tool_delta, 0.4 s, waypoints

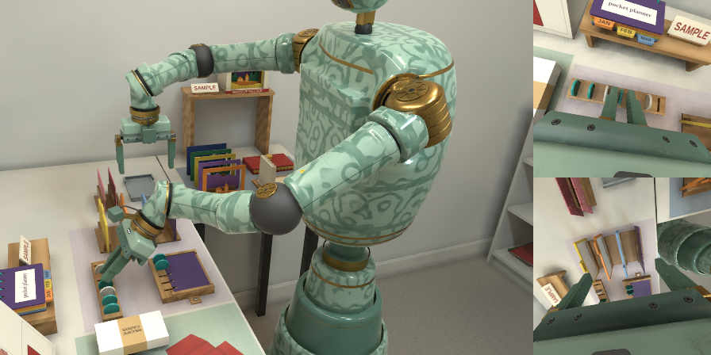R -254 553 1139, 0 100 0, 92 0 40, 110. L -290 693 888, -59 77 -25, -40 0 92, 16. Base. Camera 1546, 3 44 90, 100 -8 0

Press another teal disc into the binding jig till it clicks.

R500500500501499500500 L489500513500500499500 B500500500
